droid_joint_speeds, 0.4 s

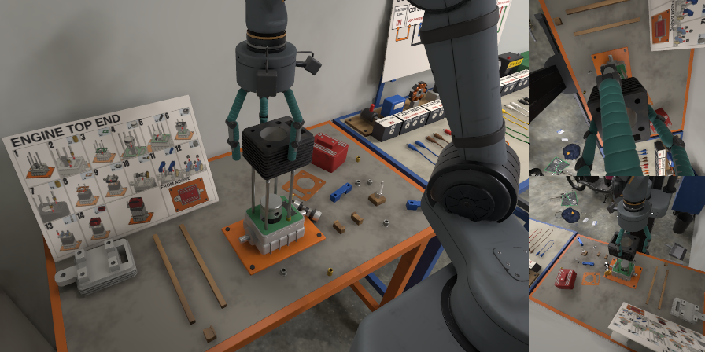R joints 26 -54 18 91 -24 84 -118, 514 97 288, -1 1 -100, 86 51 -1, 107. Torso joints 789. Base. Camera 35 383 684, 65 -39 -65, -50 -86 2

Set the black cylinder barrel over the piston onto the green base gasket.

[0.02, -0.02, 0.02, 0.05, 0.04, -0.10, 0.04, 0.23, 0.000, 0.000, 0.000, 0.000]
